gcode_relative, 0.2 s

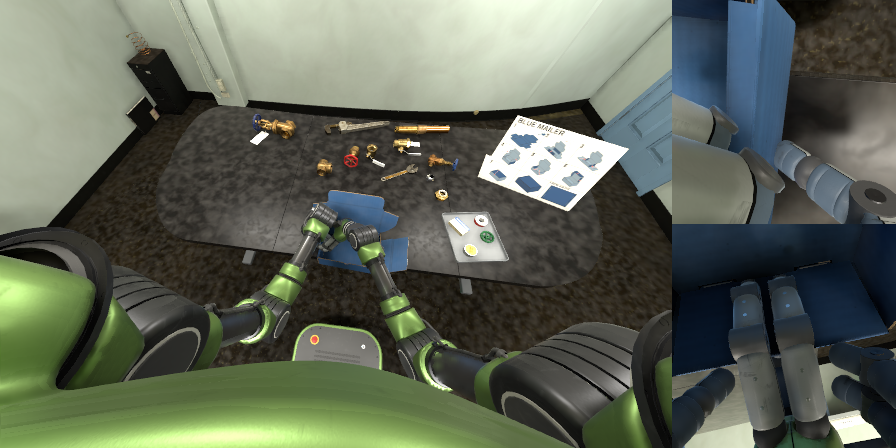R 489 110 842, -2 69 -72, -99 9 12, 61, tips 0 -41 146, 12 37 147, -12 38 147. L 490 122 774, -1 -21 -98, 6 98 -21, 4, tips 0 1 144, 12 -20 143, -12 -20 145. Base. Camera 99 9 1644, 50 6 -87, 13 -99 0

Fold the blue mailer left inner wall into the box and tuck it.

T1 G91 G1 X0.2 Y-2.7 Z4.6 A1.9 B0.0 C-1.8 S60.7
T2 G91 G1 X0.2 Y-0.8 Z0.3 A1.9 B0.0 C0.4 S0.0
T2 M100 (thumb) 0.0 -2.1 -0.8
T2 M100 (index) 0.0 2.7 -1.4
T2 M100 (middle) 0.0 2.8 -0.7
